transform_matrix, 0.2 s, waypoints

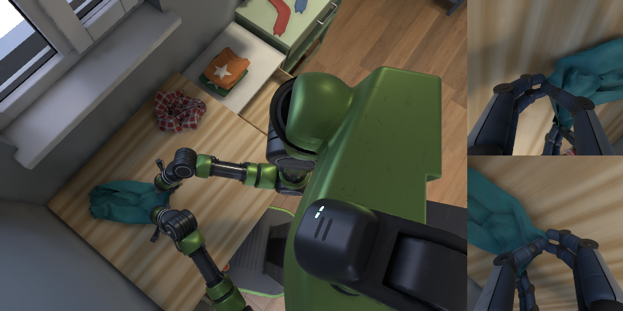R 428 -142 826, 11 4 -99, -72 -68 -11, 0, tips 0 -4 140, 12 10 145, -12 5 143. L 409 -28 825, 11 0 -99, 97 -23 11, 0, tips 0 2 141, 12 -9 145, -12 -3 143. Base. Camera 180 4 1918, 3 -28 -96, -98 -20 3
right matrix: 0.681 -0.725 0.108 0.428 -0.731 -0.681 0.041 -0.142 0.043 -0.107 -0.993 0.826; gripper: 0.000; thumb: 0.000 -0.004 0.140; index: 0.012 0.010 0.145; middle: -0.012 0.005 0.143
left matrix: 0.225 0.968 0.113 0.409 0.974 -0.226 0.000 -0.028 0.026 0.110 -0.994 0.825; gripper: 0.000; thumb: 0.000 0.002 0.141; index: 0.012 -0.009 0.145; middle: -0.012 -0.003 0.143
base: 0.000 0.000 0.000

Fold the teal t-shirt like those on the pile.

right matrix: 0.662 -0.741 0.117 0.450 -0.749 -0.660 0.053 -0.137 0.038 -0.123 -0.992 0.847; thumb: 0.000 0.010 0.132; index: 0.012 -0.006 0.137; middle: -0.012 -0.006 0.138
left matrix: 0.198 0.972 0.129 0.430 0.980 -0.199 -0.002 -0.025 0.023 0.127 -0.992 0.846; thumb: 0.000 -0.011 0.133; index: 0.012 0.008 0.137; middle: -0.012 0.008 0.138
